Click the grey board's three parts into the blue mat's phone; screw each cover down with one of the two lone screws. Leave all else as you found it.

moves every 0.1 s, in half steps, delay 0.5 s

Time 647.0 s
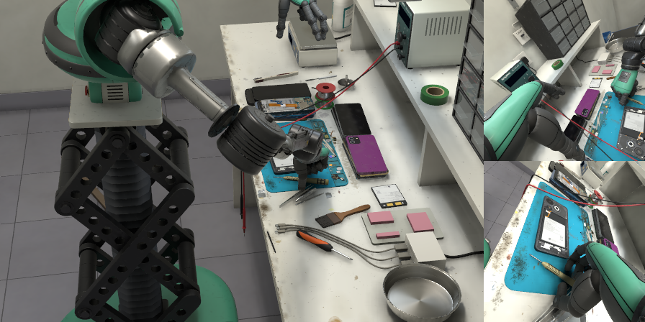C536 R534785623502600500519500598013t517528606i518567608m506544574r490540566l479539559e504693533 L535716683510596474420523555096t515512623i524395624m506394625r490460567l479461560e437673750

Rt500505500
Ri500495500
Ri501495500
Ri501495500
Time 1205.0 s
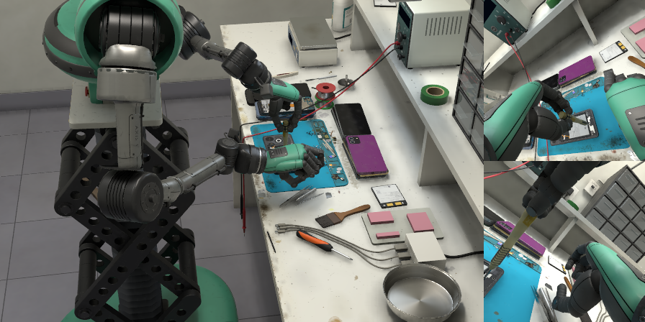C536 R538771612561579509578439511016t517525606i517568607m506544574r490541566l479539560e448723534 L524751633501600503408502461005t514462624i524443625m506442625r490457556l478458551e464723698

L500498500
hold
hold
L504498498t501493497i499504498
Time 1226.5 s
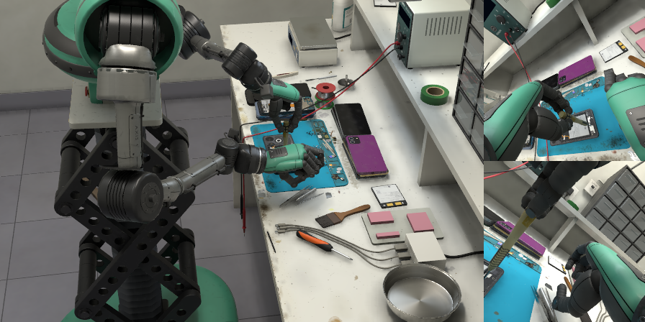C536 R538771612561579509578439511016t517525606i517568607m506544574r490541566l479539560e448723534 L524752634501600503408502461005t515462624i524443625m506442624r490457556l478458551e464723698

hold
hold
hold
hold
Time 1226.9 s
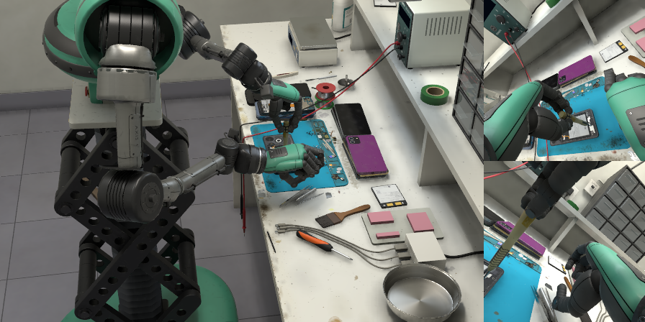C536 R538771612561579509578439511016t517525606i517568607m506544574r490541566l479539560e448723534 L524752634501600503408502461005t515462624i524443625m506442624r490457556l478458551e464723698

hold
hold
hold
L500496500
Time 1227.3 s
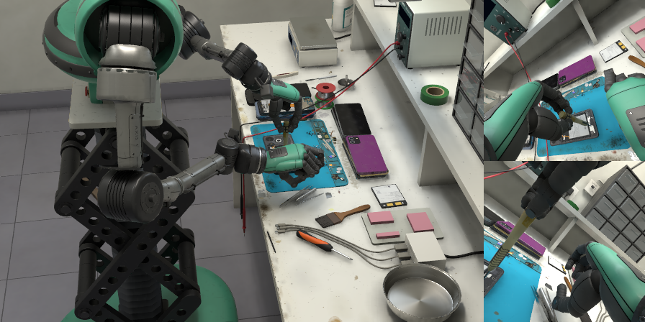C536 R538771612561579509578439511016t517525606i517568607m506544574r490541566l479539560e448723534 L524752634501600503408502461005t515462624i524443625m506442624r490457556l478458551e464723698

L500494500
L500494500
hold
hold
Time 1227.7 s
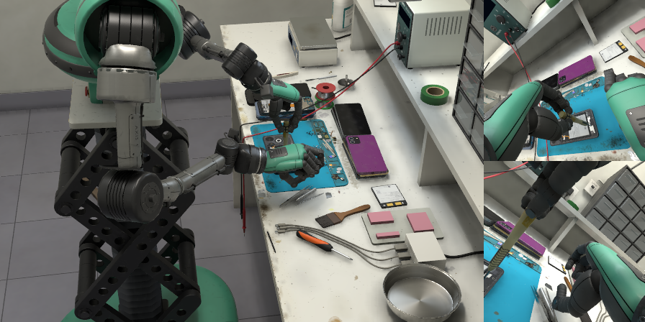C536 R538771612561579509578439511016t517525606i517568607m506544574r490541566l479539560e448723534 L524752634501600503408502461005t515462624i524443625m506442624r490457556l478458551e464723698

hold
hold
L502500502
hold
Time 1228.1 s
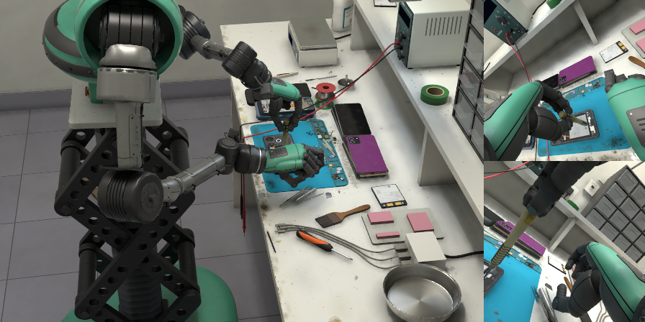C536 R538771612561579509578439511016t517525606i517568607m506544574r490541566l479539560e448723534 L524751634501600503408502461005t515462624i524443625m506442624r490457556l478458551e465723698

L502502500
hold
L500502500
hold
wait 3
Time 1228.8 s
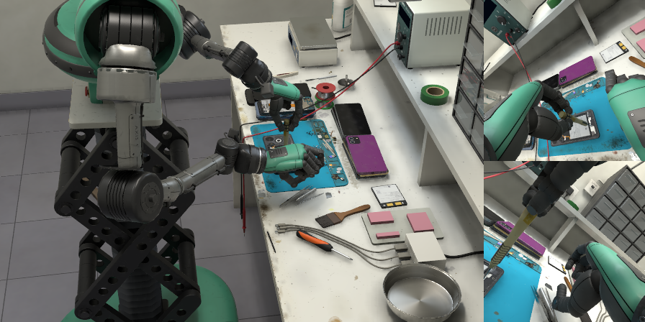C536 R538771612561579509578439511016t517525606i517568607m506544574r490541566l479539560e448723534 L524751634501600503408502461005t515462624i524443625m506442624r490457556l478458551e465723698

hold
hold
hold
hold
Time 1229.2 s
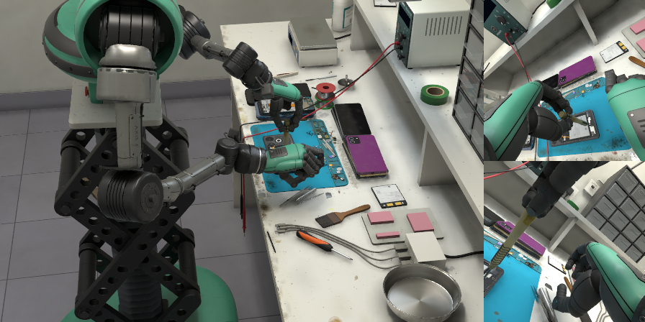C536 R538771612561579509578439511016t517525606i517568607m506544574r490541566l479539560e448723534 L524751634501600503408502461005t515462624i524443625m506442624r490457556l478458551e465723698

hold
hold
hold
hold
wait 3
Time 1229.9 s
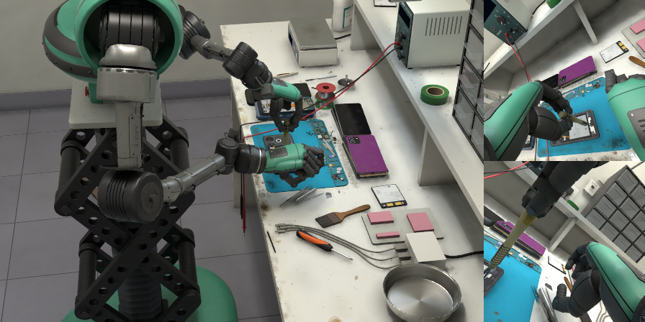C536 R538771612561579509578439511016t517525606i517568607m506544574r490541566l479539560e448723534 L524751634501600503408502461005t515462624i524443625m506442624r490457556l478458551e465723698

hold
hold
hold
hold
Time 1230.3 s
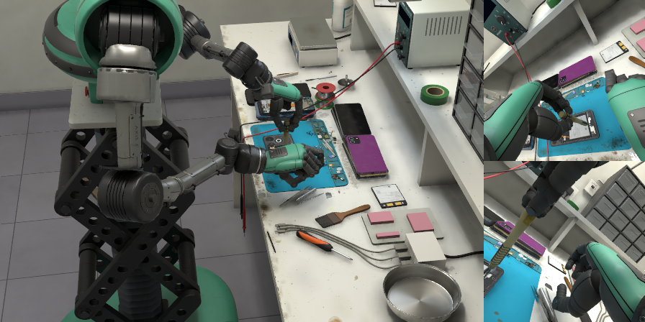C536 R538771612561579509578439511016t517525606i517568607m506544574r490541566l479539560e448723534 L524751634501600503408502461005t515462624i524443625m506442624r490457556l478458551e465723698

hold
hold
L500500500498500500500
L500500500496500500500
